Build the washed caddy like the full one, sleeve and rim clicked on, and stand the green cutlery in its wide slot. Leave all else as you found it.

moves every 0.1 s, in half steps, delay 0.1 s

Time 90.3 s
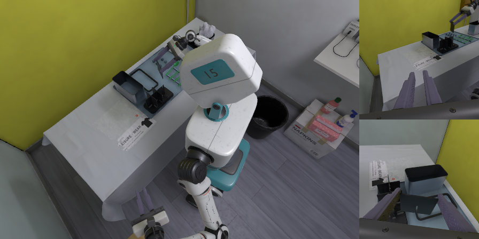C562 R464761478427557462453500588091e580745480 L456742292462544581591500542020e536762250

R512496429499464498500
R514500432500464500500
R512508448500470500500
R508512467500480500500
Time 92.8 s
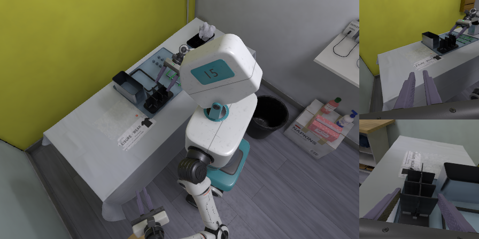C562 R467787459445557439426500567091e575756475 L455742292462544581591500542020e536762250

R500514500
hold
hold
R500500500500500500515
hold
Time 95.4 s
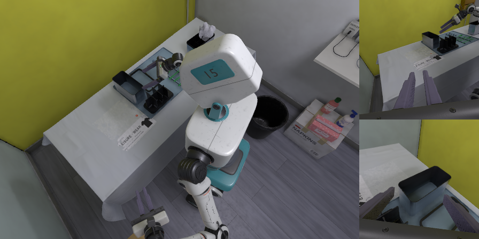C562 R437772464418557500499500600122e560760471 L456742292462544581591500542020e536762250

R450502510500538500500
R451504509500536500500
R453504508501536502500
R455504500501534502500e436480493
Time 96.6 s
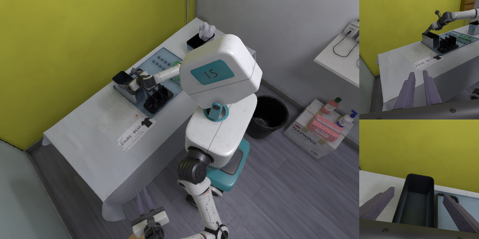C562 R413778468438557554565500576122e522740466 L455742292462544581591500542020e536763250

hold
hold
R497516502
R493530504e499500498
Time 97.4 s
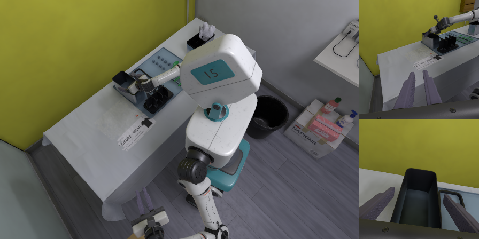C562 R411787470438557554566500576122e520740465 L455742292462544581591500542020e536763250

R495516503
hold
hold
R502500499500498500460
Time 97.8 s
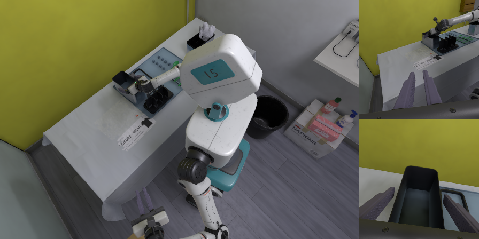C562 R410789470438557554566500576122e520740465 L455742292462544581591500542020e536763250

R500500500500500500460
R500500500500500500460
R500500500500500500460
R500500500500500500490
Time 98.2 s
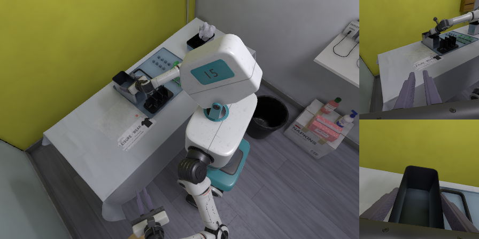C562 R410789470438557554565500576100e520740465 L455742292462544581591500542020e536763250

R500500500500500500490
R500496500500500500490
R500478500e498478508
R500454500e497458514
R500428500500496500500e500452519
R499416498500490500500e510454524
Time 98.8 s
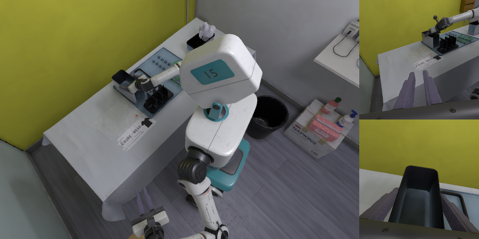C562 R410783470438557553565500576100e520733467 L455742292462544581591500542020e536762250

R500420496500480500500
R500432493500468500500
R506440491500464500500
R511440488498462501500
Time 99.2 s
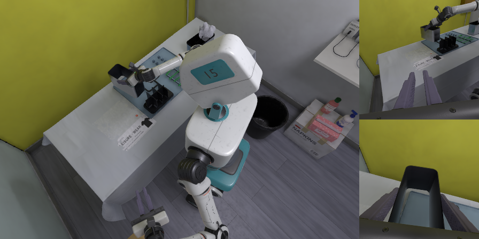C562 R410767469429557541550500587100e527725475 L455742292462544581591500542020e536763250

R518444487500462500500
R525448487500464500500
R533454484500464500500
R540460482500462500500
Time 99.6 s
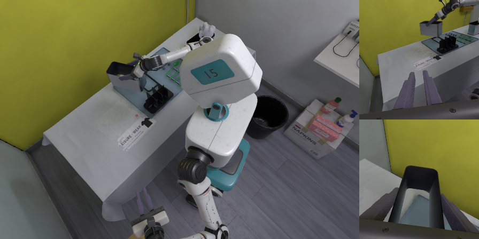C562 R415755466420557519524500597100e540719482 L455742292462544581591500542020e536763250

R547468480500462500500
R551474480500462500500
R554482480500462500500
R558488480500462500500
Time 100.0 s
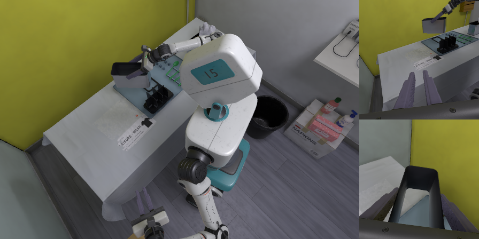C562 R425748462418557496495500600100e554716486 L455742292462544581591500542020e536763250

R560496479500462500500
R560502479500462500500
R560508479500462500500
R562512478502462499500
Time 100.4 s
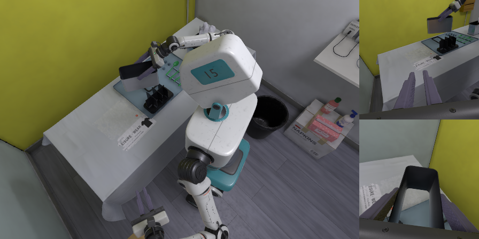C562 R438747457422557473467500594100e566717488 L455742292462544581591500542020e536763250

R560516479502462499500
R558522480499462498500
R557528481499462498500
R553532483500464500500
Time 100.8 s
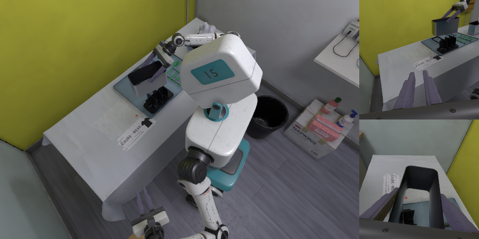C562 R452751453433557452442500581100e572720487 L455742292462544581591500542020e536762250

R539530487500470500500
R522526491500478500500
R510516494500488500500
hold
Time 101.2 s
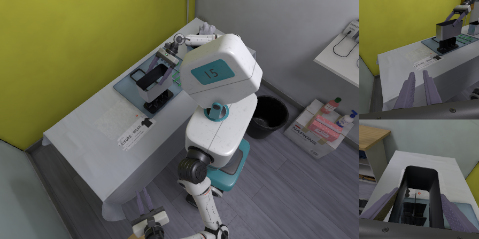C562 R459757450444557440427500568100e571723487 L455742292462544581591500542020e536762250

hold
hold
R501510502500498500500
R503522501
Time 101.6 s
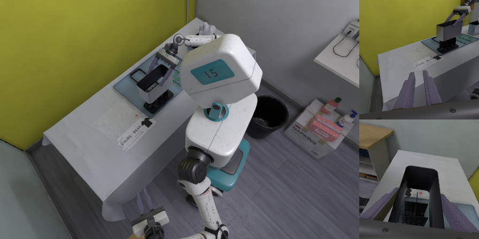C562 R459758450445557439426500567100e571723487 L455742292462544581591500542020e536762250

R502528499
R500532500
R501548502
R501562502
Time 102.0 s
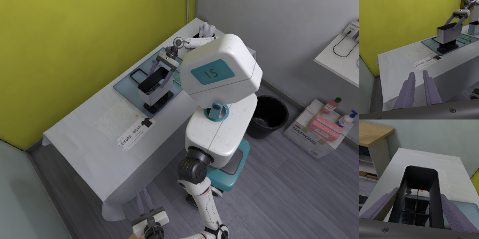C562 R459766450445557439426500567100e571726487 L455742292462544581591500542020e536762250

R500568500
R500566500
R501558502e496512498
R501546502
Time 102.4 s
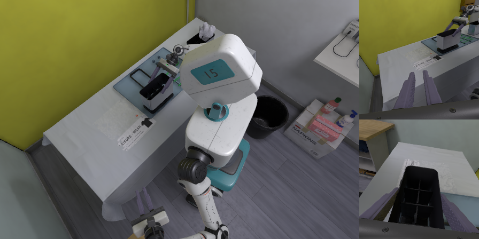C562 R459781450445557439426500567100e571730486 L455742292462544581591500542020e536763250

R501532502
R502526499
R502524499502500499500
R501526502503500498500
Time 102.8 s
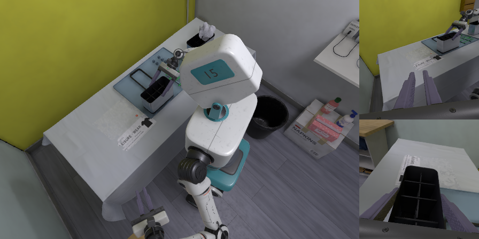C562 R459786450445557439426500567100e570732486 L455742292462544581591500542020e536763250

R502528503505500497500
R505536504506500494500
R506548506507500493500
R506558506509500492500
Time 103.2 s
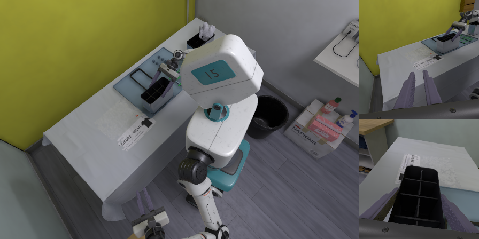C562 R459788450445557439426500567100e569733485 L456742291462544581591500542020e536762250

R508560505511500491500
hold
R508544502506498494500
R507528500502498496500
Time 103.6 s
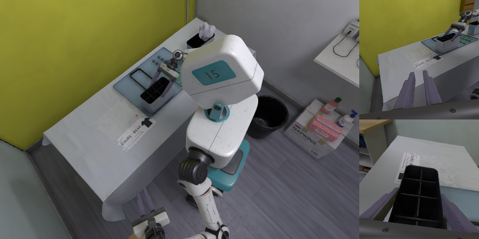C562 R459788451445558440426500568100e569733485 L456742291462544582591500542020e536763251

R506512499500498500500
R505496497498498501500
R505486497
R503478498
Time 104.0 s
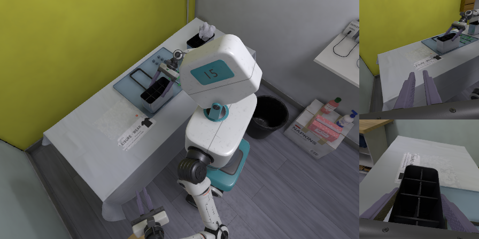C562 R459787451445558439426500567100e570733485 L455742292462544581591500542020e535763250

R500480500
R500490500498500501500
R500496500
hold
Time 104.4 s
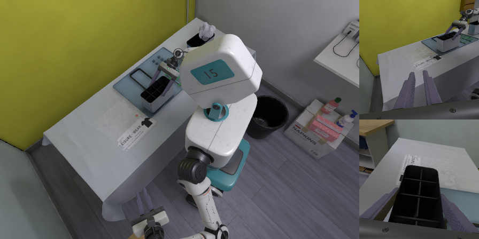C562 R460785451445557439426500567100e570732486 L455742292462544581591500542020e536763250

hold
hold
R500508500
R500520500502500499519
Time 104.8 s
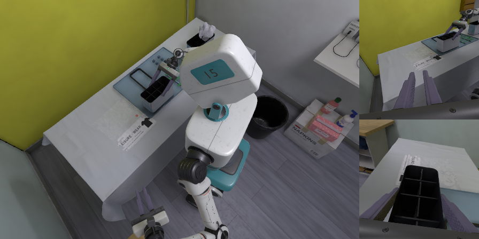C562 R460786451445557439426500567100e570732485 L455742292462544581591500542020e536763250

R500516500
hold
hold
hold
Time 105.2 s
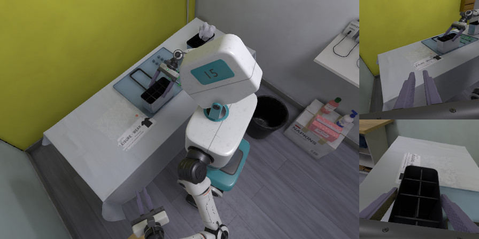C562 R459787450445558440426500567119e569733485 L455742292462544581591500542020e536763250

hold
R502500499
R502482499
R500462500500502500500
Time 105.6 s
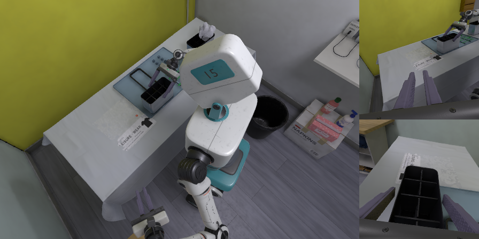C562 R460786450445558439426500567119e570732485 L455742292462544581591500542020e536763250

R498454504502510499500
R494454506501520497496
R490454514500528496500
R483456522499534494500
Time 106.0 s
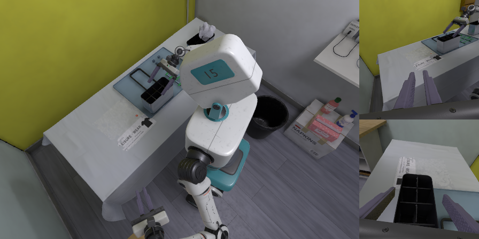C562 R458776452439559448436501577119e574727486 L455742292462544581591500542020e536763250

R475464535500536493500
R468476543500538493500
R466490547499538494500e490478504
R465502550499538494500e488484503
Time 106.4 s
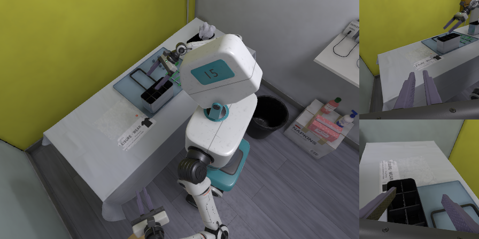C562 R452771461430563466460504591115e574722487 L455742292462544581591500542020e536763250

R465512550500538493500
R467520549500538493500
R469526548501538494500
R470528547501538494500
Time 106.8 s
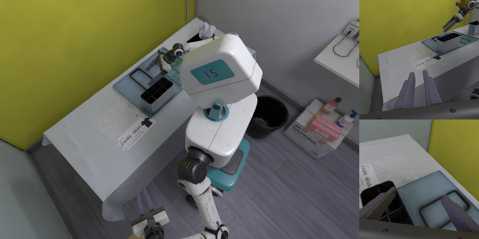C562 R445774472426566487487505599115e569721487 L455742292462544581591500542020e536763250

R472530546500538493500
R475534546500540493500
R477538543500540493500
R479538542501538494500
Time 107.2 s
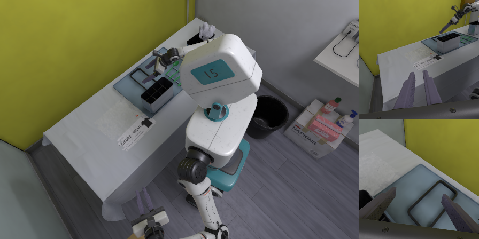C562 R439782481429570508516505599115e560724487 L455742292462544581591500542020e536763250

R479538539501538494500
R483542537500538493500
R483544534500538493500
R486548530501538494500
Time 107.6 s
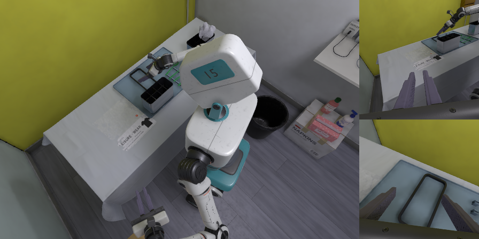C562 R435791489438574527543503590115e550729484 L455742292462544581591500542020e536763250

R490550525501538494500e447520479
R495550522501538494500
R498540515500530496500
R501532506500522496500
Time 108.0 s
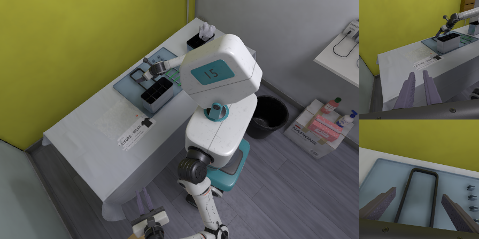C562 R434801494451576542565501576115e539734479 L455742292462544581591500542020e536763250

R502516503
hold
R501500502500500500500
hold
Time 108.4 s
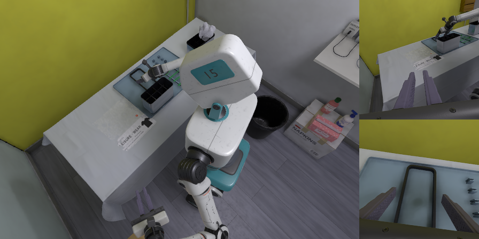C562 R434804495454577545569500572115e537735478 L456742292462544581591500542020e536763250

R498502501
R491516508
R486534516500502500500
R485540514
R489534512
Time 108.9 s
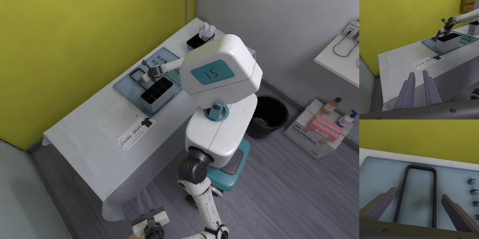C562 R432808497454577545570500572115e534738476 L455742292462544581591500542020e536763250

R493520507
hold
hold
R501500497500500500460
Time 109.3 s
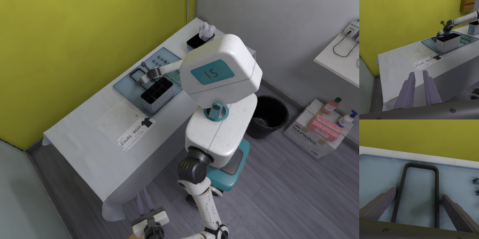C562 R430812498454577545570500572115e533739475 L455742292462544581591500542020e536763250

R500500500500500500460
R500500500500500500460
R500500500500500500460
R500496500500500500490
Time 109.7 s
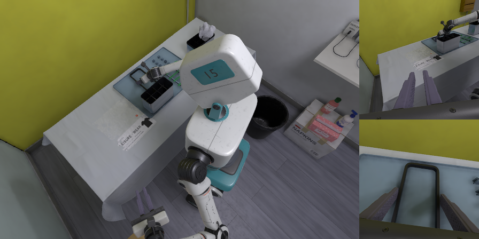C562 R430812498454577545570500572103e533739475 L455742292462544581591500542020e536763250

R500478500500500500490
R500456500500498500490
R500434500
R500420500500494500500
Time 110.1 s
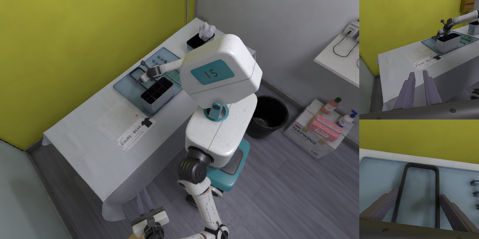C562 R430807498454576545569500572103e534737476 L455742292462544581591500542020e536763250

R497424495500480500500
R499438491500470500500
R503446489500466500500e535466523
R503446486500464500500
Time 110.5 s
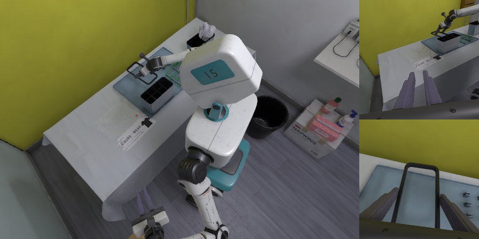C562 R430790497447576537557500582103e541728481 L455742292462544581591500542020e536763250

R506448480500462500500
R510450475500464500500
R515454472500464500500
R518458468500464500500
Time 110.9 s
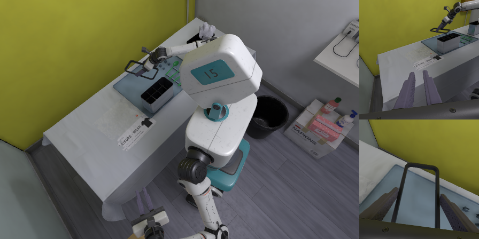C562 R432779492439576521532499595103e549723485 L455742292462544581591500542020e536763250

R521464461499464498500
R525468456499464498500
R528474454500464500500
R531482455500464500500
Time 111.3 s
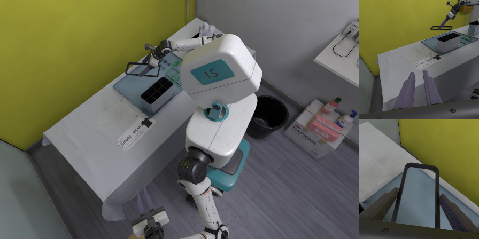C562 R437771483436576504505500600103e556720487 L455742292462544581591500542020e536763250

R531488452500464500500
R532492449499462498500
R534498448499462498500
R535502450498464501500
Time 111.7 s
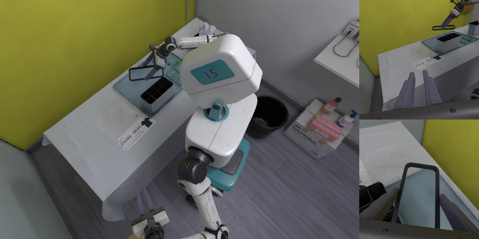C562 R444768472437577486477500597103e562721487 L455742292462544581591500542020e536763250

R535506450498464501500e520498502
R535510450500464500500
R533512451502464499500
R536520452499464498500
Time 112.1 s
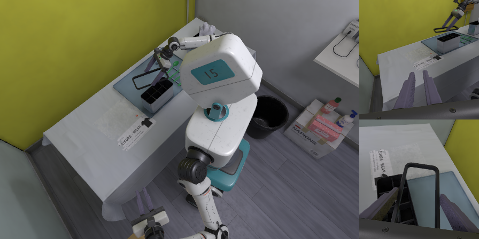C562 R452770461443576469452500588103e565721487 L455742292462544581591500542020e536763250

R533524455500464500500
R529528460500464500500
R521526470499472498500
R513524483500480500500
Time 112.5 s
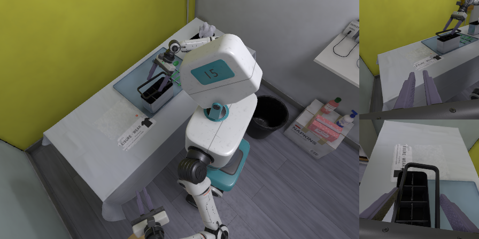C562 R458775452454576455430500572103e565724487 L456742292462544581591500542020e536763250

R506514494500488500500
hold
R500500500
hold
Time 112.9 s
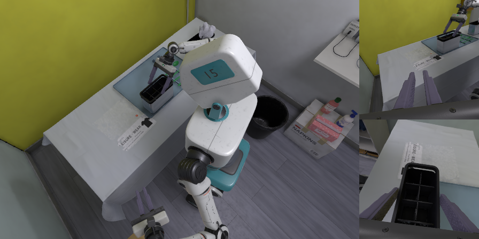C562 R460778451457576452425500567103e564725487 L455742292462544581591500542020e536763250

hold
R501508502
R501516502500502500500
R501518502
